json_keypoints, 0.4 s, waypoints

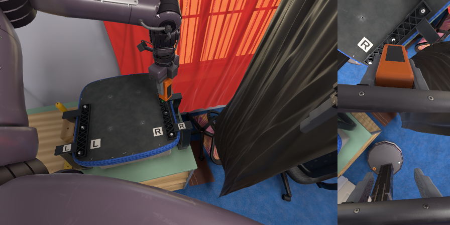R 322 -219 607, 0 0 -100, -17 -99 -1, 69. L 516 156 418, 0 -1 -100, 94 -35 0, 42. Base. Head 17 55. Camera 122 20 846, 55 17 -82, 29 -96 0
{"right": {"points": [321.0, -219.5, 726.8, 329.0, -174.8, 607.1, 314.1, -263.1, 606.6]}, "left": {"points": [516.2, 156.1, 537.7, 544.7, 144.6, 417.7, 487.0, 166.4, 417.8]}, "base": [0.0, 0.0, 0.000], "head": [0.296, 0.960]}

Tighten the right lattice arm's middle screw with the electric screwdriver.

{"right": {"points": [321.6, -219.5, 726.9, 329.6, -174.8, 607.2, 314.7, -263.0, 606.7]}, "left": {"points": [515.5, 156.0, 530.8, 539.8, 145.6, 410.9, 491.2, 164.1, 410.7]}, "base": [0.1, 0.0, 0.000]}
